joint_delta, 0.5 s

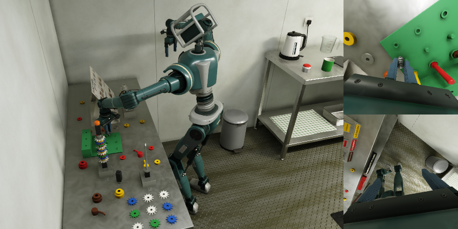R joints 129 59 -102 121 -62 98 -118, 345 -233 353, 0 0 -100, 0 -100 0, 110. L joints 88 71 -115 91 -91 63 18, 426 441 44, 0 0 -100, 5 100 0, 17. Torso joints 427. Base. Camera -648 1525 1157, 41 -72 -56, -87 -49 0

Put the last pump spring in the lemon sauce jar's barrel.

L576545549553510620502491
